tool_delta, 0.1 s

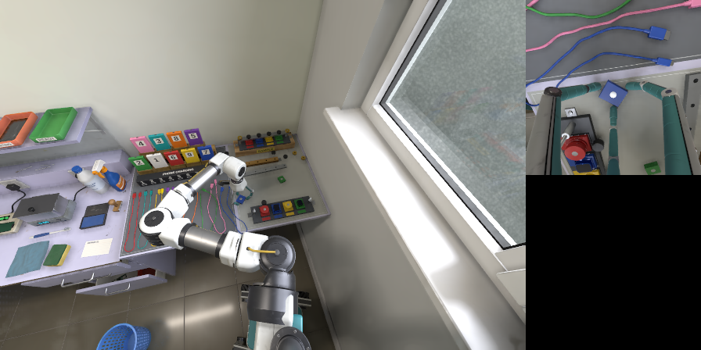R -118 983 499, 0 100 0, 44 0 90, 54, tips 0 -34 199, 29 17 200, -29 17 200. Base. Head -84 56. Camera 996, 0 83 55, 100 0 0

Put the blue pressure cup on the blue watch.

R500500500500500500490t500505500i495497500m505497500 B500500500 E500500
